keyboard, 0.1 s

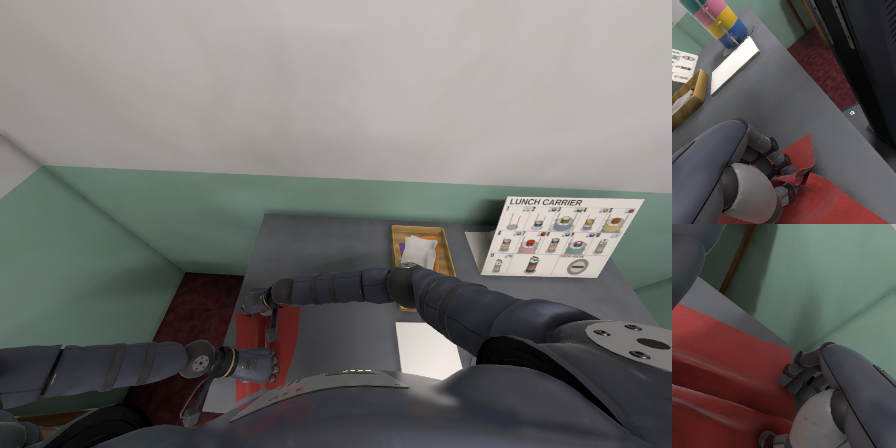R -243 769 189, -3 100 0, -100 -3 7, 50, tips 15 14 124, 21 79 126, 4 79 125, -12 80 122, -27 82 109. L -196 768 24, 6 100 -1, -100 6 7, 0, tips 16 -40 122, 21 -56 124, 4 -50 125, -13 -49 122, -28 -51 109. Base. Head -9 54. Camera 785, 0 81 58, 100 0 0

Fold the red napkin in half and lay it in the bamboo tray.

R> r1 j1 x1 thumb 1 2 0 index 0 -2 0 ring 0 -4 0 little 0 -3 0
